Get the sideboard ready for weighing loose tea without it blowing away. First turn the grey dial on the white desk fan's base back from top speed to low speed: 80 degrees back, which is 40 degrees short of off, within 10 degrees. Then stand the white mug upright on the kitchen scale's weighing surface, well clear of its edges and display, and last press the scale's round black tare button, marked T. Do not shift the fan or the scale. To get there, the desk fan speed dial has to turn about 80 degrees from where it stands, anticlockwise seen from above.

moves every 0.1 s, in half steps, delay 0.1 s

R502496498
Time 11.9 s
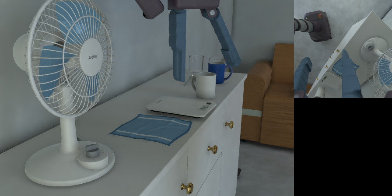C517 R518541418500600500406500467116e553415412

hold
hold
hold
hold
hold
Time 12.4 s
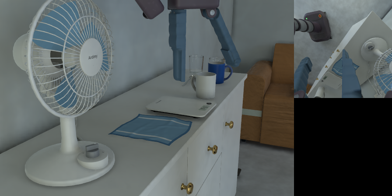C517 R518541418500600500406500467116e553415412

hold
hold
hold
hold
hold
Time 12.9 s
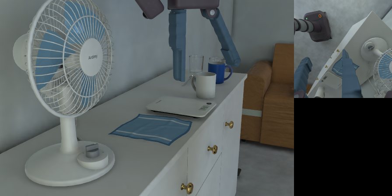C517 R518541418500600500406500467116e553415412

hold
hold
hold
hold
hold
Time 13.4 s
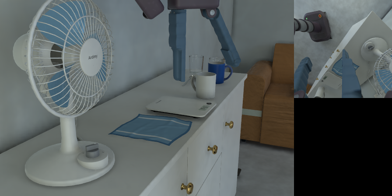C517 R518541418500600500406500467116e553415412

hold
hold
hold
hold
hold
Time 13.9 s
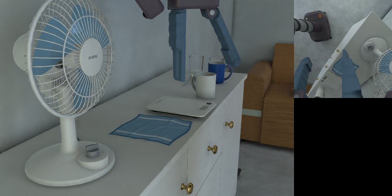C517 R518541418500600500406500467116e553415412

hold
hold
hold
hold
hold
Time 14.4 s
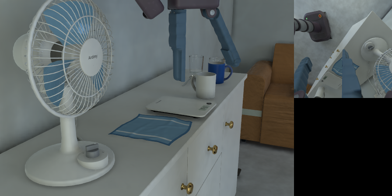C517 R518541418500600500406500467116e553415412

hold
hold
hold
hold
hold
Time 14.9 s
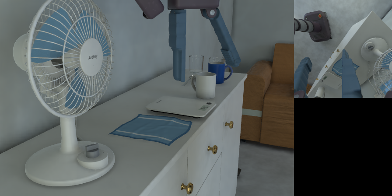C517 R518541418500600500406500467116e553415412

hold
hold
hold
hold
hold
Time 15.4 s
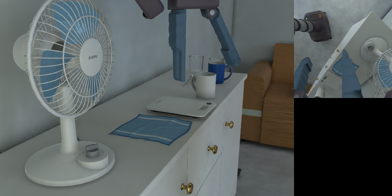C517 R518541418500600500406500467116e553415412

hold
hold
hold
hold
hold
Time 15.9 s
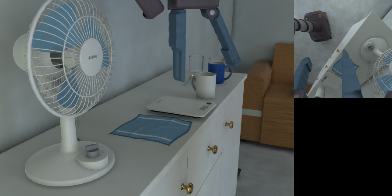C517 R518541418500600500406500467116e553415412

hold
hold
hold
hold
hold
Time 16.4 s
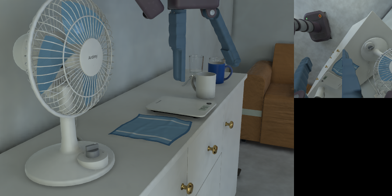C517 R518541418500600500406500467116e553415412

hold
hold
hold
hold
hold
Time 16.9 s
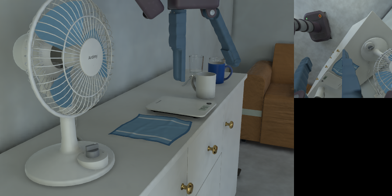C517 R518541418500600500406500467116e553415412

hold
hold
hold
hold
hold
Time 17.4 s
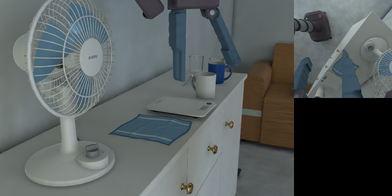C517 R518541418500600500406500467116e553415412

hold
hold
hold
hold
hold
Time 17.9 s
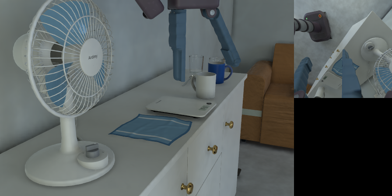C517 R518541418500600500406500467116e553415412

hold
hold
hold
hold
hold
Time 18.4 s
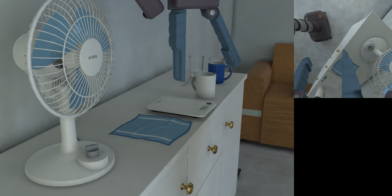C517 R518541418500600500406500467116e553415412

hold
hold
hold
hold
hold
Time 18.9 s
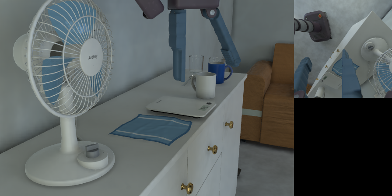C517 R518541418500600500406500467116e553415412

hold
hold
hold
hold
hold
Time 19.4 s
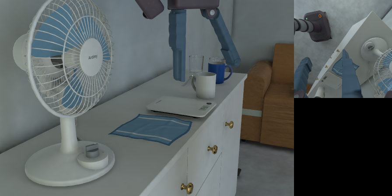C517 R518541418500600500406500467116e553415412

hold
hold
hold
hold
hold
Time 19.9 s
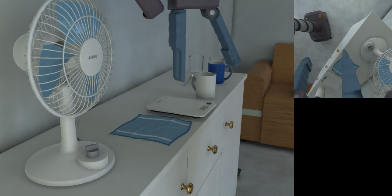C517 R518541418500600500406500467116e553415412

hold
hold
hold
hold
hold
